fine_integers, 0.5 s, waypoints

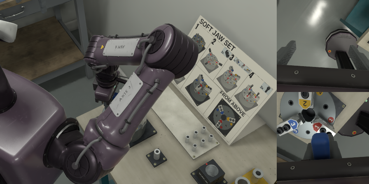R 367 -67 1042, 0 0 -100, -97 -24 0, 19. L 495 347 1213, 0 0 -100, 0 -100 0, 110. Base. Camera -191 -500 1973, 55 31 -78, 51 -86 1
36674,-6730,104241,-24748,19340,-16,1928,49534,34701,121349,31399,-11,-30,11000,0,0,0

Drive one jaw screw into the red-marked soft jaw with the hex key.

36632,-6737,104262,-10084,29691,76,8,49528,34676,121358,31404,-8,-42,11000,3,5,1
